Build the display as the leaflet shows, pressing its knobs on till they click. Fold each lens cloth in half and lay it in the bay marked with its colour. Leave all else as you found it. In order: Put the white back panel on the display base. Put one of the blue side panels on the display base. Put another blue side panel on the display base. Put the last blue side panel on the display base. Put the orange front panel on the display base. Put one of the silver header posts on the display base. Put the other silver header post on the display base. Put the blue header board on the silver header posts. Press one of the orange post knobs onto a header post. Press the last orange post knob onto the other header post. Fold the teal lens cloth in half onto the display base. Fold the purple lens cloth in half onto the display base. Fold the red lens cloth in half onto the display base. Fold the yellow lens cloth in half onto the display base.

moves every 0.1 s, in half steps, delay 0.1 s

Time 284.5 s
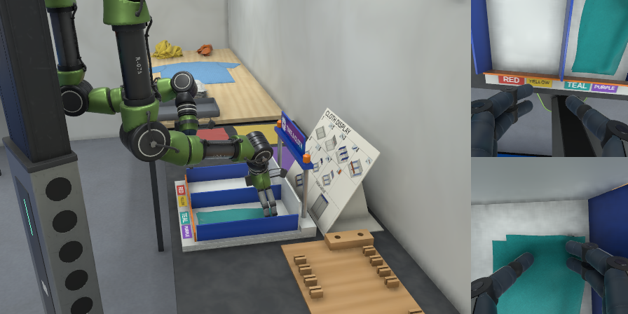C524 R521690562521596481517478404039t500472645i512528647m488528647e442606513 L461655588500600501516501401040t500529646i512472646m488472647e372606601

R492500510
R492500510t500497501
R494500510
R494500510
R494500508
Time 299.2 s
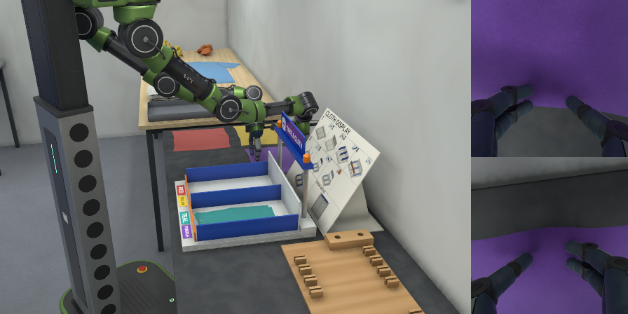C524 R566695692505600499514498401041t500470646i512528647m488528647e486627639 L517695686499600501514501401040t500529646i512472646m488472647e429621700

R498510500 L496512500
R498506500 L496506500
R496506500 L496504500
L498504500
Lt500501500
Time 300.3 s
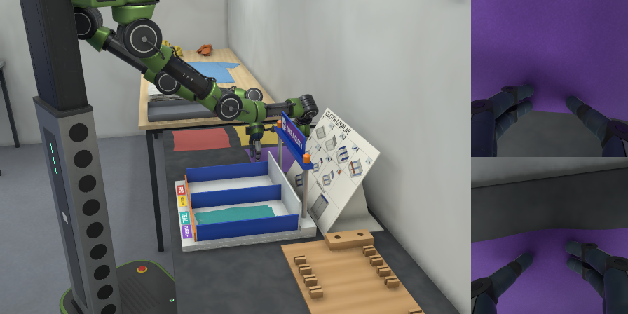C524 R566697692506600500514499401039t500471646i512527647m488529646e487626640 L517697686500600501514501401039t500528645i512473646m488472647e431619700

Rt500505500i500495500m500495500 Lt500495500i500505500m500506500
Rt500505500i500495500 Lt500495500i500505500
Rt500505500i500495500m500499500 Lt500495500m500506500
Rt500506500i500495500 Lt500495500i500505500m500501499
Rt500501500i500495500 Lt500495500i500505500
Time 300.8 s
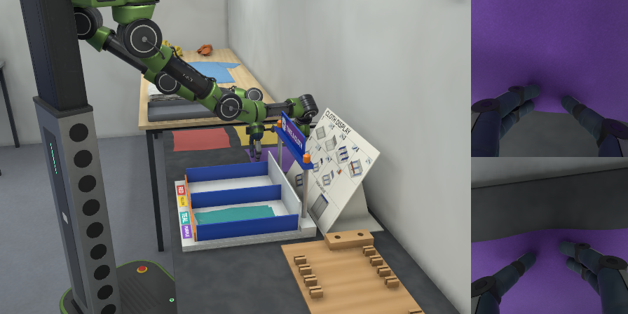C524 R566697692506600500514499401032t500475646i512519647m488528647e487626640 L517697686500600501515501401029t500523646i512480646m488474647e431618700

Ri500495500 Lt500495500
Ri500495500m500499500 Lt500495500i500505500
Ri500495500 Lt500495500i500505500
Ri500495500 Lt500494499i500505500
Ri500495500 L494504504t500494499i500505500
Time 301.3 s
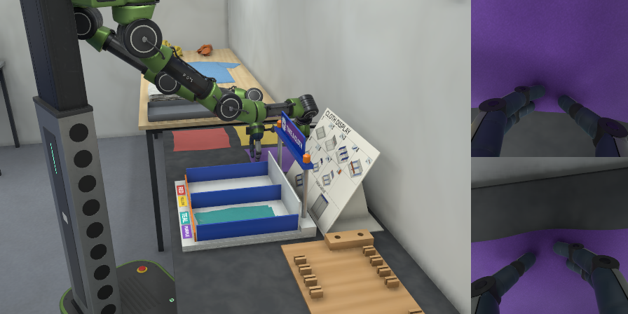C524 R566697692506600500514500401029t500474646i512512647m488528647e487626640 L517697685500600501514501401021t500519646i512487647m488475646e431618700

Ri500495500 Lt500494499i500505500
Ri500495500 Lt500495500i500505500
R496506498498500500500i500495500 Lt500495500i500505500
Ri500495500 Lt500495500i500505500
Ri500495500 Lt500494500i500506500
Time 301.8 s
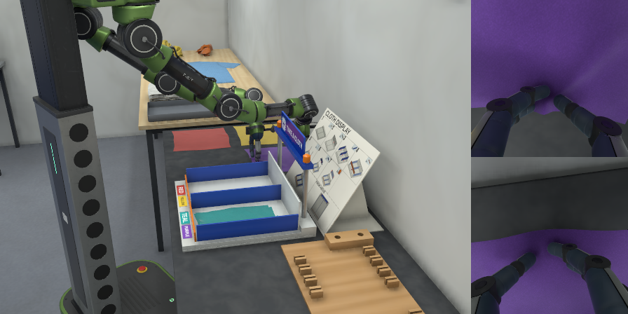C524 R566697692505600500514499401025t500474646i512506647m488528647e487626640 L517697686500600501514501401013t500513646i512493647m488475646e431619700

Rt500505499i500497499m500497500 Lt500494500i500506500
Rt500515495i500491495m500489497 Lt500494499
Rt500524491i500486492m500482495 Lt500493499
Rt500523490i500484491m500480494 Lt500493499
Rt500515493i500488494m500483496 Lt500493499
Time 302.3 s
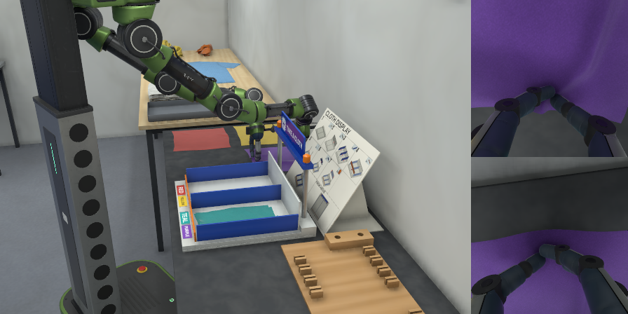C524 R566698691505600499514499401001t500489641i512496643m488518644e487625640 L517697685500600501514501401006t500509646i512498647m488475646e431619700

Rt500493505i500504504m500505504 Lt500493499
Rt500493506m500505505 Lt500489495i500509496m500506499
Rt500495505m500504504 Lt500481489i500515492m500514496
Rt500500502m500500502 Lt500475484i500521488m500519494
R498502498t500502502m500499502
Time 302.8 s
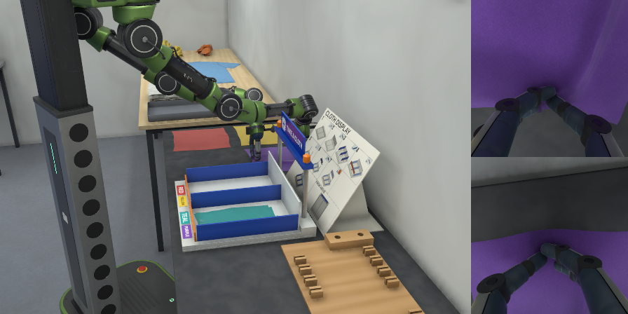C524 R566697692505600500514499401000t500489644i512498646m488512645e487626640 L517697686500600501514501401000t500502644i512499647m488482644e431619700

R498498500t500502501m500498501 L498498500500500500500t500483489m500509497
Rt500503501m500497501
Rt500505500m500496500 Lm500506498
Rt500505500m500495500 L496498500
Rt500506500m500495500 Li500518490
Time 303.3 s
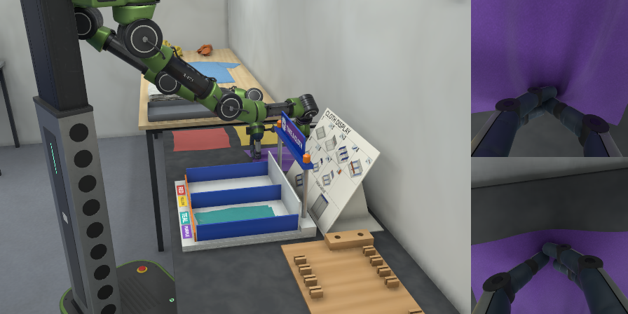C524 R566697692505600500514499401000t500492646i512501647m488511647e487626640 L518697686500600501514501401000t500498642i512500646m488488643e431619700

Rt500506500m500494500
Rt500506499m500494499
Rm500494499
Rm500494500
Rt500511495i500491496m500493497
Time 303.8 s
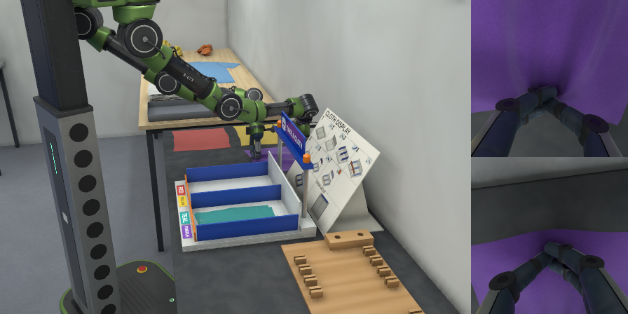C524 R566697692505600500514499401000t500495647i512503648m488505647e487625640 L517697686500600501514501401000t500498642i512500646m488488643e431619700

Rt500516492i500487494m500490495 Lt500484490
Rt500505495i500497496m500500497 Lt500495496i500507495m500499500
Rt500483500i500520501m500513500 L496500500t500520503i500488500m500485503
Rt500470501i500534501m500528501 Lt500533504i500466501m500475504
Rt500464501i500530500m500534501 Lt500538504i500468502m500475504
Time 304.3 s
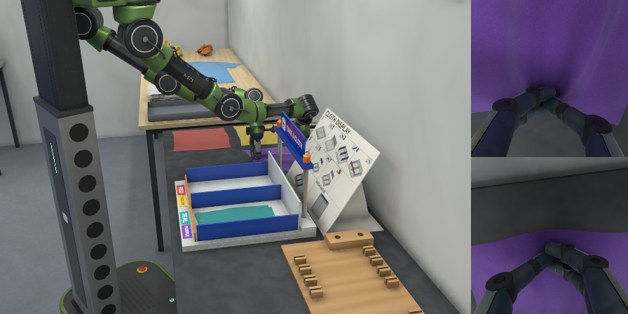C524 R566697692505600500514499401000t500492645i512508647m488508645e487626640 L517697686500600501514501401000t500504642i512497645m488482644e431619700

Rt500467499i500528498m500533499 Lt500531502i500474502m500482502
Rt500474498i500521497m500526498 Lt500522500i500476499m500488500
Rt500481497i500509499m500518497 Lt500517499i500481498m500491499
Rt500490498i500502500m500506499 Lt500514499i500483498
Rt500506501i500494501m500494501 Lt500512499i500493499m500494500
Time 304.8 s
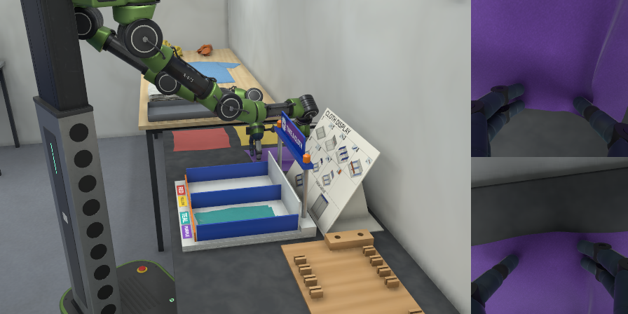C524 R566697692505600500514499401077t500450644i512542646m488548645e487626640 L518697686500600501515501401064t500540645i512458646m488460646e431619700

Rt500521500i500487499m500484501 Lt500507500i500499501
Rt500530498i500481498m500477500 Lt500492500i500508501m500505500
Rt500528495i500481497m500477498 Lt500481498i500515500m500513499
Rt500517497i500486498 Lt500472495i500521498m500520497
Rt500507500i500492500m500490499 Lt500476495i500519497m500520497
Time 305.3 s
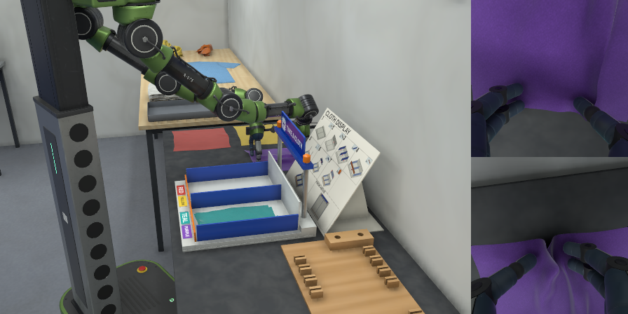C524 R566697692505600499514499401028t500479641i512523644m488526645e487626640 L517697686500600501514501401054t500534644i512462646m488465646e431619700

Rt500501502 Lt500487498m500513499
Rt500498502i500499501m500498501 Lt500496501i500507500
Rt500484504i500515503m500512503 Lt500501503m500502502
Rt500478503i500522502m500519502 Lm500501501
Ri500521501m500519501 Lt500502502i500500501m500500501
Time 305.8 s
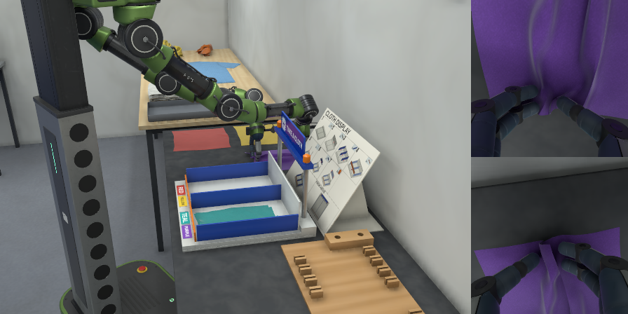C524 R566697692505600500514499401030t500476644i512523646m488524646e487626640 L517698686500600501514501401022t500518642i512478645m488481645e431619700

Rt500485500i500512500m500516500 Li500500501
Rt500490500m500511500 Lt500502501i500499501
Rt500491500i500501500m500505500 Lt500502501m500499501
Li500499501
Rm500501500 Lt500502501
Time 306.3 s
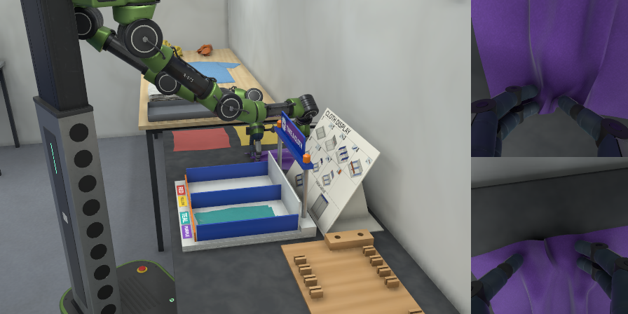C524 R566697692505600500514499401065t500458645i512539646m488541646e487626640 L517697686500600501514501401024t500519644i512477646m488480646e431619700

Lt500502501
Rt500499501m500500501
Rt500500501m500499501
R496494500t500501501 L496496500
R496486500 L496486500
R496476500t500502500m500499500 L496476500
R496470500t500503500m500498500 L496468500
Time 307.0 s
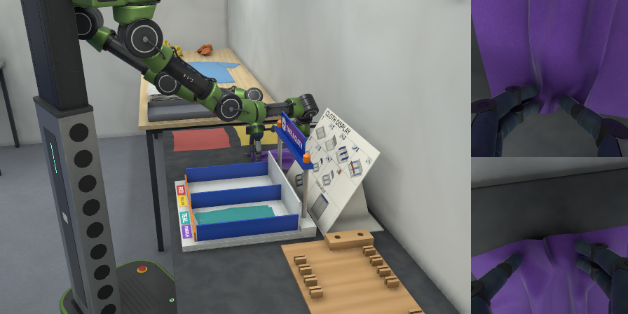C524 R566696692505600499514499401066t500457646i512539646m488541647e487626640 L517697686500600501515501401026t500521645i512477646m488480646e431619700

R496468500 L496468500
R496474500 L496474500t500509500i500495500m500491500
R498480500 L496482500t500517500i500486500m500483500
Lt500518500i500485500m500482500
hold
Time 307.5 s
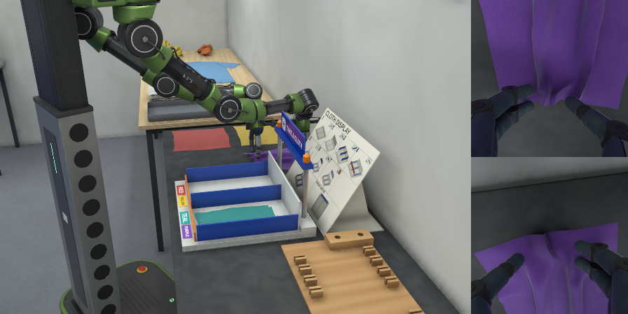C524 R566691692505600499514499401062t500459646i512539646m488539647e486627639 L517691686500600501514501401045t500532645i512469647m488470646e429621700

hold
hold
hold
L497498512492498490500
L495498524481496481500
L495498534475494473500
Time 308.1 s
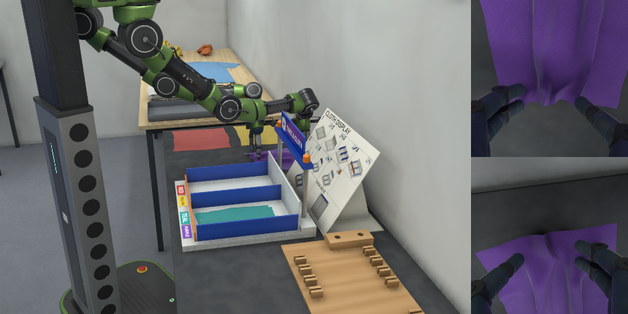C524 R566691692505600500514499401062t500459646i512539646m488539647e486627639 L518691686501600500515500401062t500540645i512462646m488461646e428622701

L494498536475494471500
R496496500 L495502532479494475500
L495506524483496481500
L497512514
L496514508
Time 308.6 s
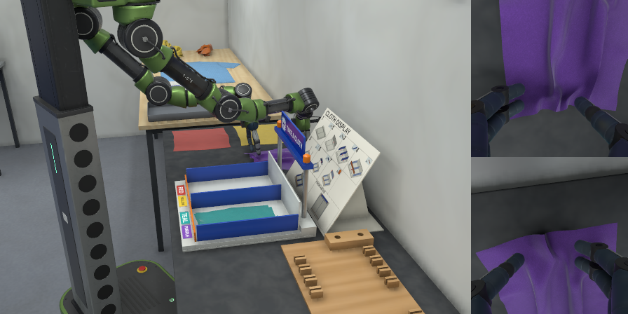C524 R566691692505600499514499401062t500459646i512539646m488539647e486627639 L518692692519597485517482403062t500540645i512461646m488461646e418632707

L496514504
L496510502
hold
hold
hold
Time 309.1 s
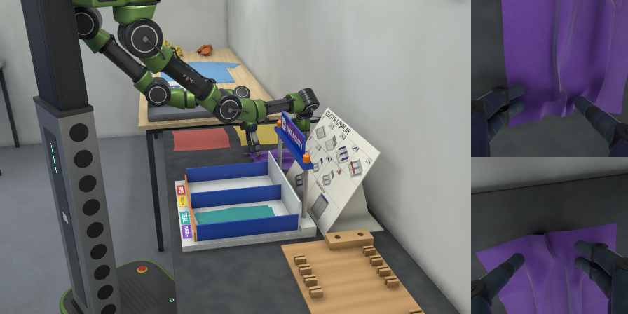C524 R566691692505600499514499401062t500459646i512539646m488539647e486627639 L517695693521596483517479404062t500540645i512461646m488461646e418632707

hold
L498500502
L498500506
L500500510
L501498514
L501498514m500499501
L499498514
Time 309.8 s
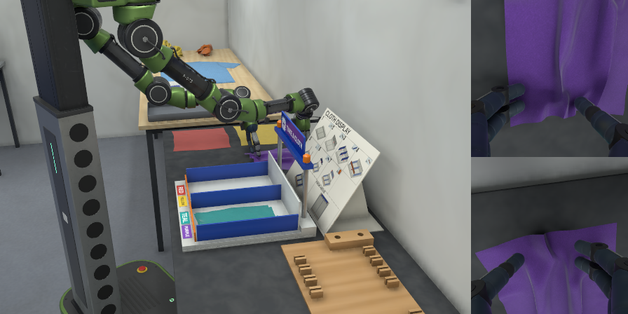C524 R566691692505600499514499401062t500459646i512539646m488539647e486627639 L518695695521596483517479404062t500540645i512461646m488462646e418632708

L499498514
L501498516
L501500516
L501498514
L501498514m500497500
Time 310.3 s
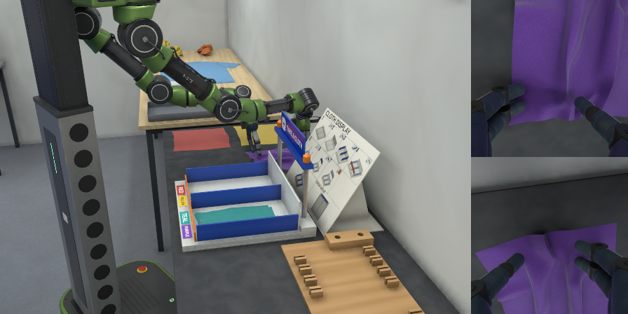C524 R566691692505600499514499401062t500459646i512539646m488539647e486627639 L519695698521596483517479404061t500540645i512461646m488463647e419630709

L501498514
L501498516m500496500
L501498516
L501500514
L498500510m500497500
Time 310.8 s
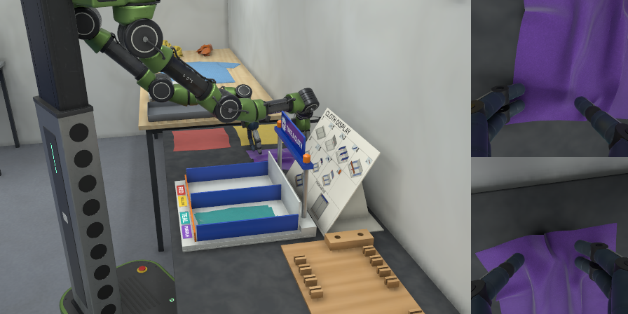C524 R566691692505600499514499401062t500459646i512539646m488539647e486627639 L519695701521596483517479404062t500540645i512461646m488461647e421629711

hold
hold
hold
L494498500m500495500
L490498500m500495501
L486498501
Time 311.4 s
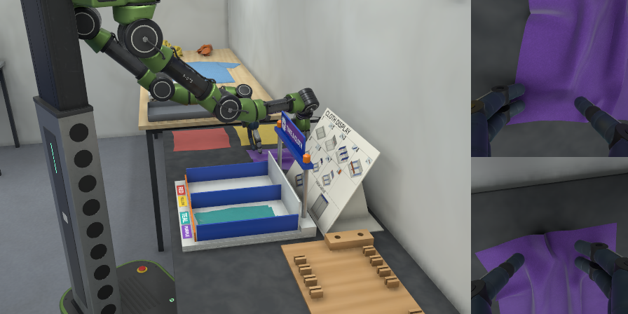C524 R566691692505600499514499401062t500459646i512539646m488539647e486627639 L519695702521596483517479404062t500540645i512461646m488462646e421629711

L484498499
L482500499
L482500499
L482500499
L482500499
